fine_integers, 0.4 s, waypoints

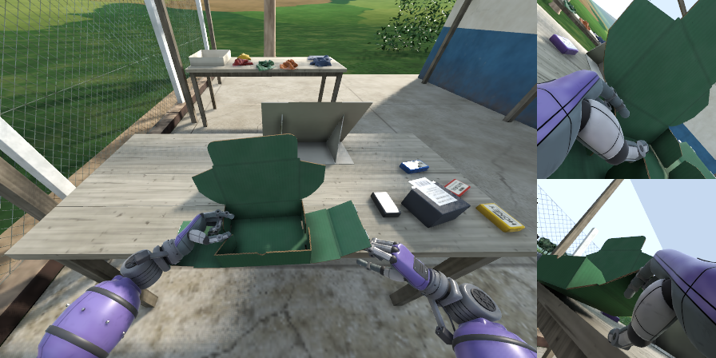R 385 -240 826, 49 73 -48, 27 39 88, 31, tips 15 14 125, 16 77 126, 6 44 74, -10 40 66. L 452 113 850, 1 -100 -3, -99 -1 -11, 24, tips 23 -22 124, 17 -79 126, 6 -44 73, -10 -41 65. Base. Head 0 43. Camera 177 0 1291, 73 0 -68, 0 -100 0
38548,-24000,82617,7281,23592,14071,3117,1515,1424,12463,1563,7706,12577,613,4377,7426,-1008,4024,6620,45244,11317,84998,11864,-13078,12799,2439,2343,-2178,12407,1727,-7880,12581,619,-4354,7305,-1015,-4065,6496,0,0,0,-12,7505

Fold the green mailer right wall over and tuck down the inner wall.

39814,-21681,85772,5396,25460,13754,3125,1509,1490,12465,1465,7615,12573,618,4373,7491,-1007,4030,6618,45132,11312,84376,11901,-13083,12692,3342,1524,-1333,12465,1527,-7930,12551,620,-4355,7316,-1014,-4065,6507,6,1,0,-19,7503
